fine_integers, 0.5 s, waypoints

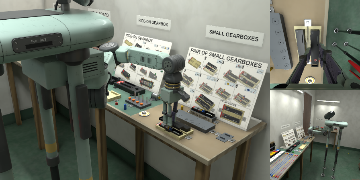R 538 -114 63, 0 1 -100, -100 1 0, 24. Base. Camera -261 -836 628, 59 71 -37, 77 -64 -1
53835,-11350,6328,-22127,22242,67,2382,0,0,0

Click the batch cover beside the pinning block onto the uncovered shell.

53754,-11494,5413,-22228,22239,1,1499,-4,19,5
